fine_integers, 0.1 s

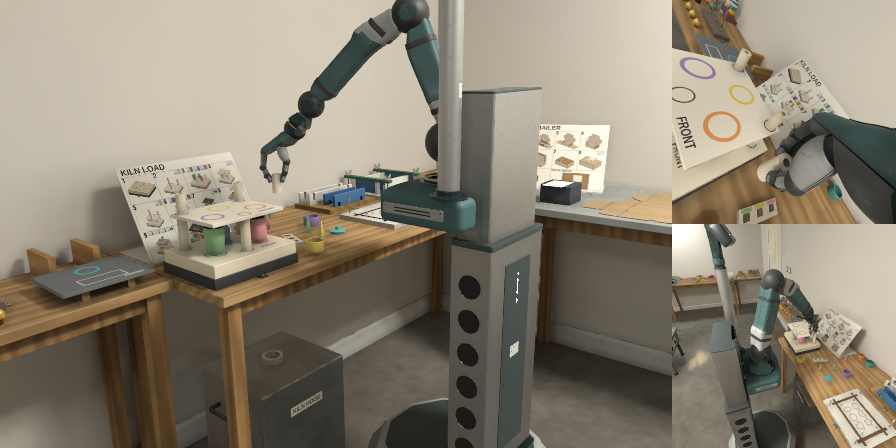R 488 238 1027, 0 0 -100, 88 47 0, 20, tips 16 27 124, 21 62 125, 4 61 126. Base. Camera -808 1327 1326, 67 -69 -25, -72 -69 -3
48762,23801,102738,16208,26851,-31,1977,1555,2702,12414,2118,6209,12506,436,6149,12574,0,0,0

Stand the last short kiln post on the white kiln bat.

46508,29272,102862,14747,27748,72,487,1555,3465,12227,2084,5766,12375,463,5782,12423,-8,0,1
